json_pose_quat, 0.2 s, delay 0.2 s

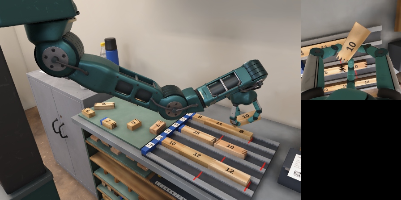R 575 -328 105, 18 -9 -98, -64 -77 -5, 43, tips 0 -34 153, 24 14 151, -24 14 151. Base. Camera -180 -561 579, 64 61 -46, 67 -74 -5
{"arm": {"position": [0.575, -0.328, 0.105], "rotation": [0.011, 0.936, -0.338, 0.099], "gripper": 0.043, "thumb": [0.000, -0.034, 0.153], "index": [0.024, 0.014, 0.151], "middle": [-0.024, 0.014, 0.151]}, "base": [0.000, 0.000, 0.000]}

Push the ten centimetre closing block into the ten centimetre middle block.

{"arm": {"position": [0.494, -0.395, 0.085], "rotation": [-0.027, 0.792, -0.610, 0.001], "gripper": 0.028, "thumb": [0.000, -0.023, 0.149], "index": [0.021, 0.008, 0.150], "middle": [-0.020, 0.007, 0.149]}}
